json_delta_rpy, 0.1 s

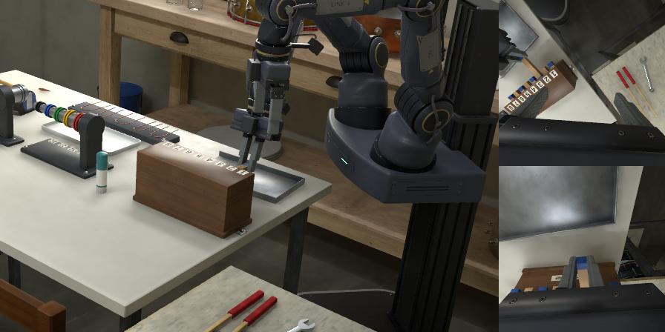R 470 190 87, 21 19 -96, -68 74 0, 16. L 496 396 283, 0 0 -100, 0 100 0, 110. Camera 897 1808 808, -24 -89 -40, -97 22 9

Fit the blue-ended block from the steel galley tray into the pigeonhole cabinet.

{"right": {"position": {"x": 1.0, "y": 0.7, "z": 0.7}, "grip": 0.00}}
